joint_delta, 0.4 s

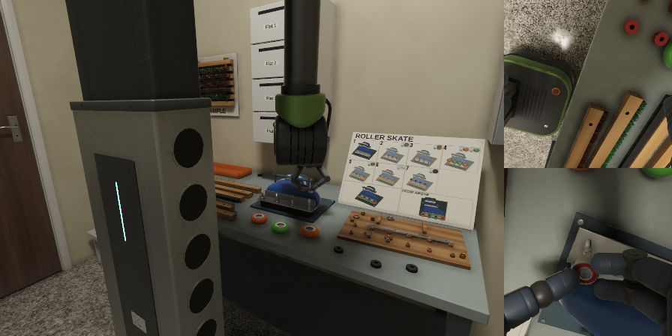R joints -31 -5 100 -41 -97 -90, 412 -106 105, 0 -1 -100, -44 90 -1, 9, tips 0 -15 129, 12 11 130, -12 11 130. L joints 75 -16 120 35 -84 121, 219 502 165, 0 0 -100, 97 24 0, 126, tips 0 75 145, 12 -74 147, -12 -74 147. Torso joints 710. Base. Camera -413 -450 426, 79 55 -26, 57 -82 -3

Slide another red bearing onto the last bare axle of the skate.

R466505445454512553491t500506497i500495497m500495497 B500500500
